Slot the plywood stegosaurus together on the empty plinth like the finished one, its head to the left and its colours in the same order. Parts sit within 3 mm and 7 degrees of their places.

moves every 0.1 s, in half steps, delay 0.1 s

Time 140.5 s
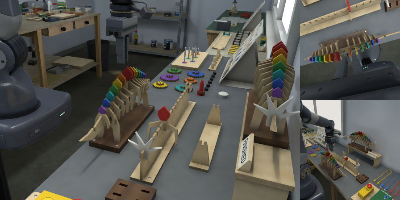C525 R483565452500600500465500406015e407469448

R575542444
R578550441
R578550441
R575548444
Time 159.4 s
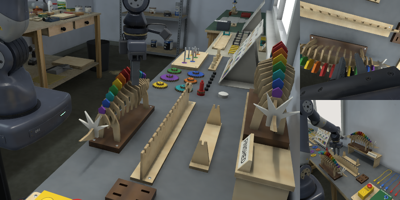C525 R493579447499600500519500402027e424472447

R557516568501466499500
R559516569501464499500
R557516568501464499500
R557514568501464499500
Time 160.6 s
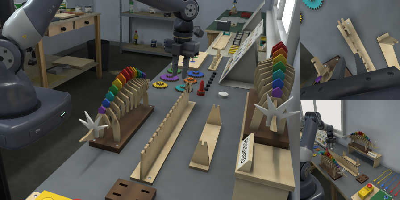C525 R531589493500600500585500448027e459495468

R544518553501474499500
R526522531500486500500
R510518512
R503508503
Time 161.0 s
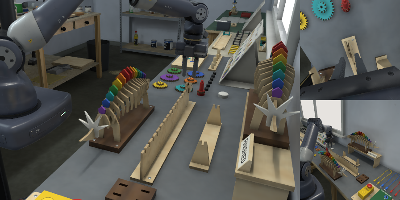C525 R541594505500600500594500465027e467507475

hold
R499498499501500499500
hold
hold
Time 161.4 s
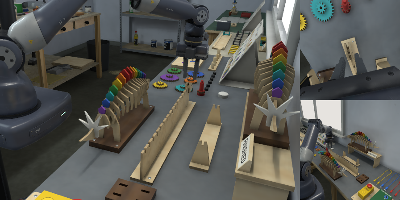C525 R542595505500600500594500465027e468508475

hold
R496498499
hold
R496496499
hold
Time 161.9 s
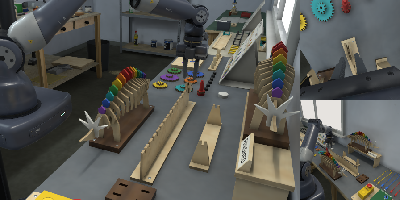C525 R541595505500600500594500465027e467508475

hold
hold
R497512497
R496528496
R496536496
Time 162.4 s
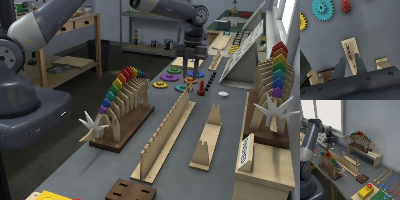C525 R541596505500600500594500465027e467508475

R497536497
R499528499
R499520499
hold
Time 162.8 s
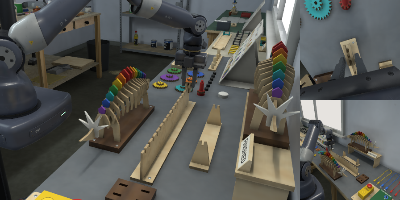C525 R541604505500600500594500465027e469510476

R499502499
R499498499500500500473
hold
hold
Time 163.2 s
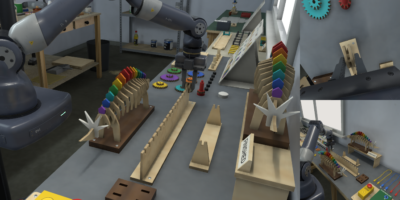C525 R541605505500600500594500465022e470511476

hold
hold
hold
R497478500
R497454500
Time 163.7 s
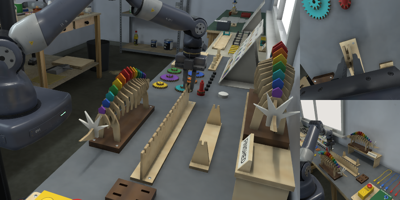C525 R541605505500600500594500465017e470511476

R499432499
R493422499
R470428500498500496500
R442444504498500493500
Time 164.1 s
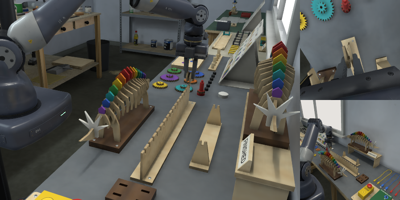C525 R541592505500600500594500465017e466506475

R420460508497500492500
R408472509495500490500
R403478509495500490500
R401480510497500492500
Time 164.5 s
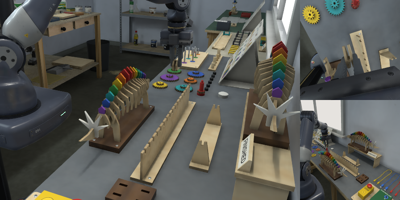C525 R525583506507600498593493465017e452491473

R404490510497500492500
R411502508497500492500
R439526504
R467548500499500499500
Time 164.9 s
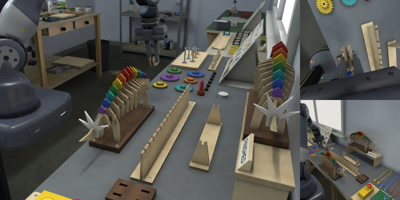C525 R505581509514599495593485465017e435480472

R487552499
R496536499
R499518499
hold
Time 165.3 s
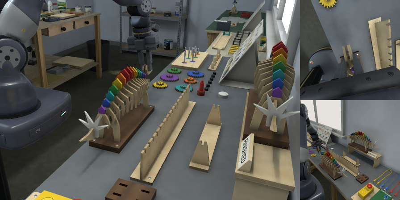C525 R500591509515599495593484465017e437481474

hold
R499500499
R499504499
R499508499
R499510499
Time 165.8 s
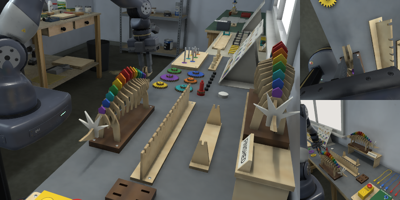C525 R500592509515599495593484465017e437482474

R499510499
R499508499
hold
R500502497
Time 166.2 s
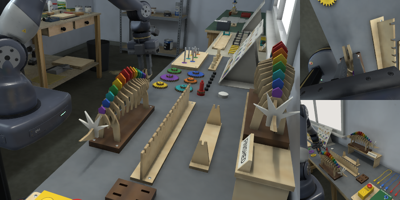C525 R500595509515599495593484465017e438483475

R503502497501500501500
R503502497502500504500
R500502497505500510500
R499506499506500514500
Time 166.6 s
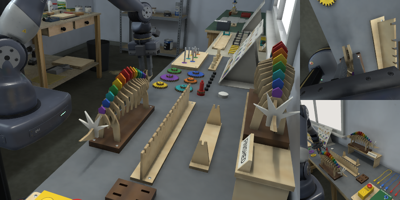C525 R501595509513599495593486465017e439483475

R499508499506500517500
R499508499505500515500
R499508499505500510500
R499510499
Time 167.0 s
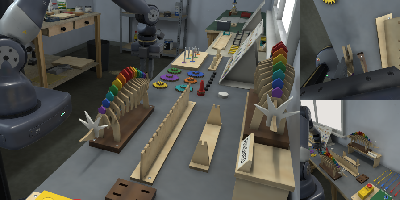C525 R501597509502600500594498465017e443485475

R499510499
R499510499
R499510499
R499510499
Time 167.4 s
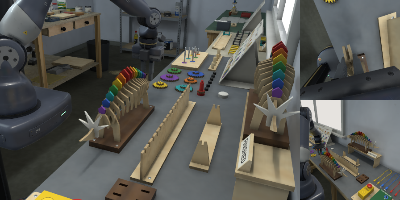C525 R501599509500600501594500465017e445487475

R499510499
R499508499
R499504499
hold
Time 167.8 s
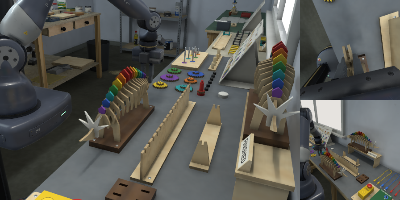C525 R501602509500600501594500465017e446488476

hold
R499498499500500500510
hold
hold
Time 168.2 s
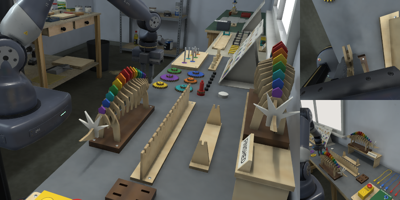C525 R501602509500600501594500465021e446488476

hold
R499490499
R499470499
R499444499
